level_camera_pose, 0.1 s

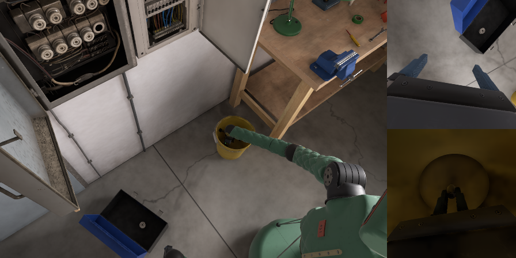R 341 1992 980, 3 100 -3, 39 2 92, 19. L -89 1599 115, -26 96 4, 15 0 99, 110. Camera 2042, 3 87 49, 100 -4 0
R585998495503600497539502592019 L478900279474596504515500599110

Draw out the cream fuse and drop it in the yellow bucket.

R585998495503600497539502592010
